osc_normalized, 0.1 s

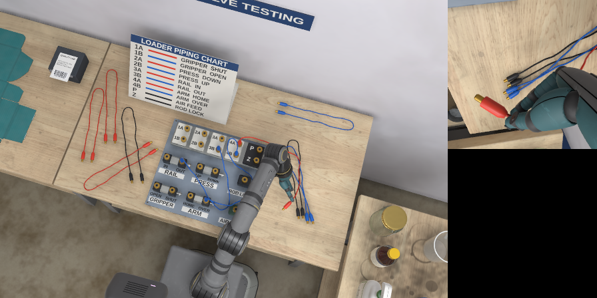R 440 -188 179, -68 -62 -38, 45 5 -89, 0, tips 13 32 106, 14 44 106, 6 37 57. Base. Camera 20 -36 1957, 28 7 -96, 29 -96 2

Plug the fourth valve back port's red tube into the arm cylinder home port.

[0.000, 0.002, 0.000, 0.000, 0.000, 0.000, 1.00, 0.000, 0.000, 0.000, 0.000, 0.000, 0.000, 0.000, 0.000, 0.000, -0.078, 0.169, 0.001]
